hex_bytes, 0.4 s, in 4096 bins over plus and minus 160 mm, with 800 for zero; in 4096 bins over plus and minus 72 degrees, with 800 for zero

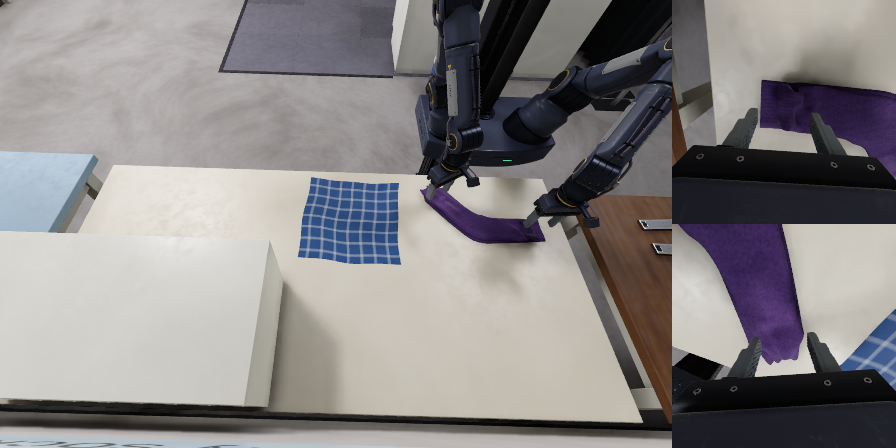R 341 777 597, 0 100 0, -87 0 -50, 58. L 622 768 477, 0 100 1, -100 0 -5, 65. Base. Camera 824, 2 85 52, 100 -2 0

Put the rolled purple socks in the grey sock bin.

8617F37F4804801C6279B7F38635EE800800800682800800800
